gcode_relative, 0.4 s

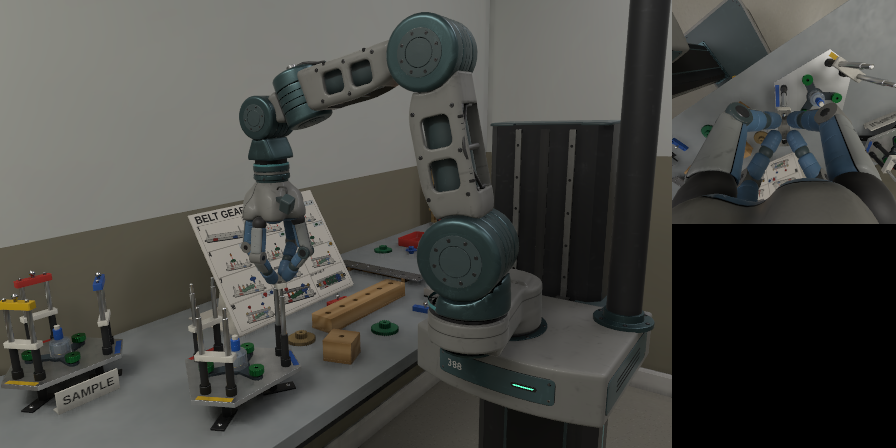R 281 -298 222, 0 0 -100, 28 -96 0, 17, tips 0 -18 154, 19 0 155, 0 19 155, -18 0 155. Base. Camera 850 355 492, -72 -65 -22, -66 75 -4

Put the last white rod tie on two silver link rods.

G91 G1 X-0.3 Y-0.4 Z-18.7 A0.0 B0.0 C0.0 S2.4
